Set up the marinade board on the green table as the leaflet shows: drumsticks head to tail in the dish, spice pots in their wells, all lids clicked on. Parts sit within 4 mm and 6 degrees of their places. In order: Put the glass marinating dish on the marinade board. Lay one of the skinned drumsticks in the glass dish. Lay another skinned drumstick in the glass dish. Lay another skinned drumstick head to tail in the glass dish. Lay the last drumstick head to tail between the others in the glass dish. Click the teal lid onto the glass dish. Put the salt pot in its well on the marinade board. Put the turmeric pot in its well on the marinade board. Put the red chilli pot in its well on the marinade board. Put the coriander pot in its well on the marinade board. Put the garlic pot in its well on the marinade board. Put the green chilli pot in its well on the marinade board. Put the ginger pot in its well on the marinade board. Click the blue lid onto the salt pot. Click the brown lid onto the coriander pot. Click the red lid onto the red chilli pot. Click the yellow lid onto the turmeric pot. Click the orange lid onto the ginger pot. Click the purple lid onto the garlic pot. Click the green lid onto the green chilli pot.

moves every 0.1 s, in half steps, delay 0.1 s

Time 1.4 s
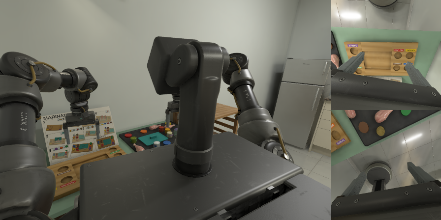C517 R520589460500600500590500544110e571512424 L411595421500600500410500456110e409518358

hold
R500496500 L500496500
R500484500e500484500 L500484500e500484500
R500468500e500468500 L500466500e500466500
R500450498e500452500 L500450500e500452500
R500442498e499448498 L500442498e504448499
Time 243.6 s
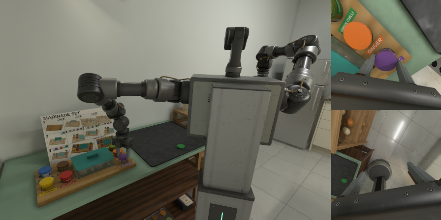C517 R672562546500600500597500478110e689485485 L442646466500600500593500464055e424535424

hold
hold
hold
hold
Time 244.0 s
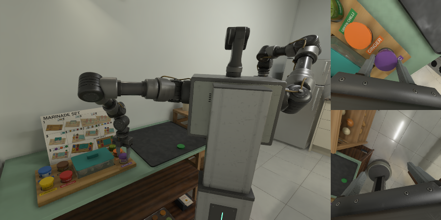C517 R673562545500600500597500478110e689485485 L442645467500600500593500464055e424534424

hold
L502506500
L502514500500500500511
L500514500
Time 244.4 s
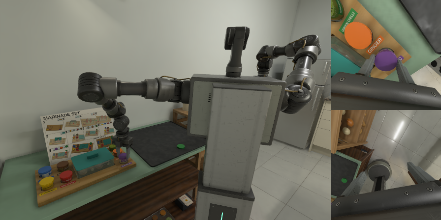C517 R672562545500600500597500478110e689485485 L442646466500600500593500465055e424534424

hold
hold
L500494500
L502470500e504482491
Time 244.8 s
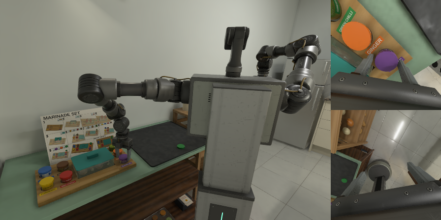C517 R672562545500600500597500478110e689485485 L442647467500600500593500464066e424536425

L505446505500498500500e506468493
L526452537498490501500e488478542
L548476573496482501505e470504610
L567496600493478503500e463528666
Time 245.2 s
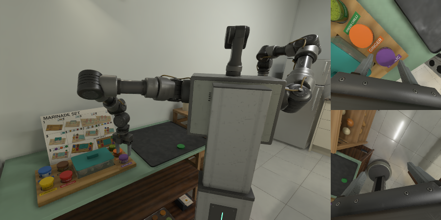C517 R672562545500600500597500478110e689484485 L444640468499600500594500467066e424531426

L568506605491476502500e474538677
L570510605494476501500e489546674
L573510600494474501500
L578508595494474501500
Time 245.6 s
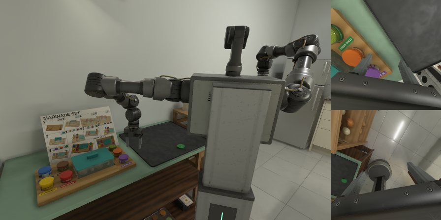C517 R672562546500600500597500478110e689484485 L456640488499600495598500481071e419538457

L586510588492474500500
L594510582492472500500
L602512574492472500500
L609510561494472501500
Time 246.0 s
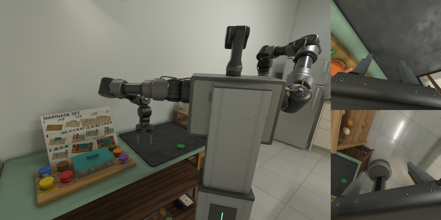C517 R672562545500600500597500478110e689484485 L472642505500600490600500499071e424546487

L616510548494472501500
L622510533494472499500e585528619
L622510523494474499500e589526608
L626510516492476498500e598514606
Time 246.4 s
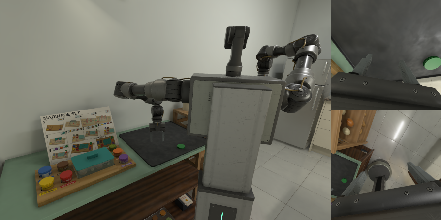C517 R672562545500600500597500478110e689484485 L493644515502599486599500517071e438553512

L627508510492476498500e602512596
L628510508494474499500
L622508506495476497500
L604508504495480497500
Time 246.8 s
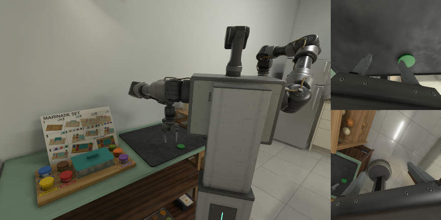C517 R672562546500600500597500478110e689484485 L514646518505598482595500531071e457556531

L579506504497484497500
L545504502
hold
hold
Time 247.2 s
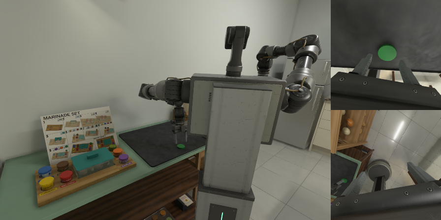C517 R673562546500600500597500478110e689484485 L534647519509598480590500543071e471560539

hold
hold
L500514498
L499528498
